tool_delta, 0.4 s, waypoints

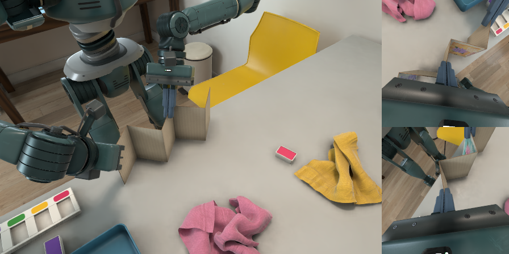R -190 437 357, 13 76 63, 98 0 -20, 1. L -74 431 479, -10 85 -52, -98 0 20, 1. Base. Camera 554, -3 71 70, 100 4 0

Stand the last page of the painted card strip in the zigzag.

R498499499499500501523 L500500501499501500523
